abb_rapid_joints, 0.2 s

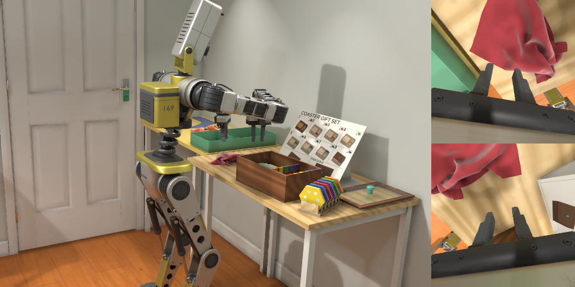R joints 76 10 -80 82 75 -96 -3, 453 11 135, 0 -1 -100, 96 -28 0, 32. L joints 77 56 -91 118 76 -80 18, 392 204 102, 7 -3 -100, -71 -70 -3, 35. Torso joints 435. Base. Camera -922 -1793 686, 52 82 -25, 85 -53 4
T_ROB_R: MoveAbsJ [76.4,9.6,-80.2,82.0,75.5,-95.7,-3.5], vmax, fine, tool0;
T_ROB_R: g_MoveTo 31.8;
T_ROB_L: MoveAbsJ [77.5,55.7,-91.0,117.9,75.6,-79.7,17.7], vmax, fine, tool0;
T_ROB_L: g_MoveTo 35.0;
Set_torso [434.5];
Set_base [0.0,0.0,0.0];

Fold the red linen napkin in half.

T_ROB_R: MoveAbsJ [76.4,7.6,-80.4,79.1,75.0,-95.0,-4.3], vmax, fine, tool0;
T_ROB_L: MoveAbsJ [81.3,52.9,-89.8,108.1,82.9,-84.9,-2.2], vmax, fine, tool0;
T_ROB_L: g_MoveTo 40.0;
Set_base [0.1,0.0,0.0];
